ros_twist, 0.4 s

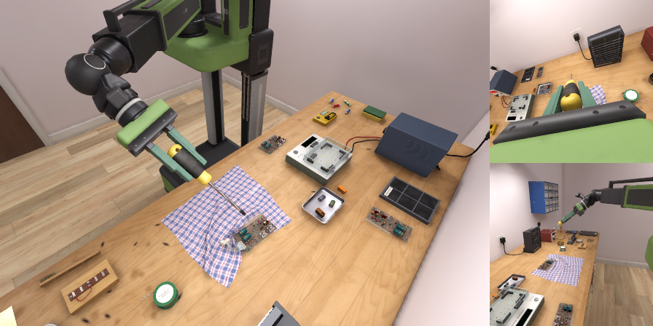R 484 620 291, -28 74 -61, 96 17 -23, 33. Camera 654 931 646, -51 -49 -70, -71 70 3

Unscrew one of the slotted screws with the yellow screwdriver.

twist: {linear: {x: -0.108, y: 0.081, z: -0.096}, angular: {x: -0.60, y: -0.04, z: 0.12}}
gripper: {position: 0.000}
